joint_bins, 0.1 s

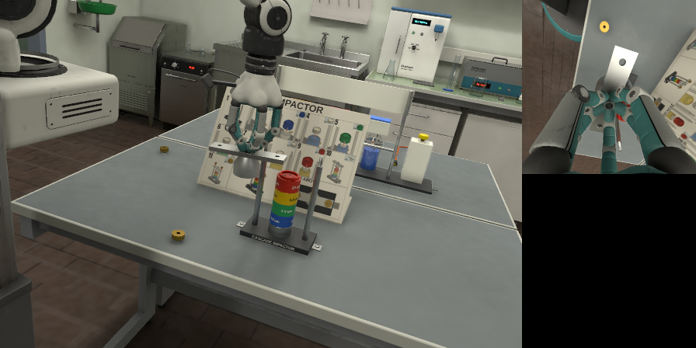R joints 36 19 127 1 34 -9, 394 -238 235, 0 1 -100, 89 -46 0, 10, tips 0 -14 145, 14 -5 145, 7 11 144, -7 9 143, -12 -3 143. Torso joints 812. Base. Camera -356 -601 522, 85 37 -38, 45 -88 14

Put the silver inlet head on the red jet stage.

133 133 116 128 135 125 33 128 128 128 128 128 128 128 128 128 128 128 128 128 128 128 128 128 128 128
